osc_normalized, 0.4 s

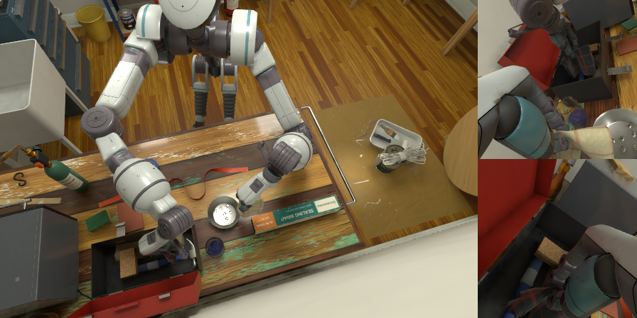R 920 -58 170, -1 3 -100, 34 -94 -3, 0, tips 22 47 154, 33 64 155, 7 61 154. L 738 253 260, 7 -5 -100, -74 67 -9, 0, tips 22 -45 154, 31 -63 155, 6 -61 153. Base. Camera 1024 243 1192, -44 -4 -90, -9 100 0

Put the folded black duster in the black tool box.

[0.042, -0.110, -0.144, 0.065, 0.017, 0.000, 1.00, 0.000, 0.000, 0.000, 0.000, 0.000, 0.000, 0.000, 0.000, 0.000, 0.000, 0.000, 0.000, 0.000, 0.000, 0.000, 1.00, 0.000, 0.000, 0.000, 0.000, 0.000, 0.000, 0.000, 0.000, 0.000, 0.000, 0.000, 0.000]
